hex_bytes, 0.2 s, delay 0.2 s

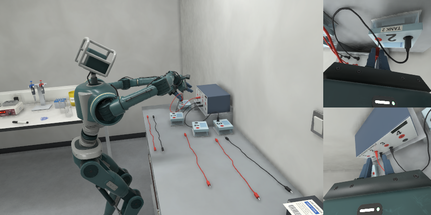R 167 515 1754, 65 57 50, 11 58 -81, 30. L 111 661 1995, 66 70 -27, 38 -1 92, 11. Base. Camera 765, -2 34 94, 100 6 0

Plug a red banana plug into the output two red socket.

800800800800800800BAB8267F5826800800800FFF800800800
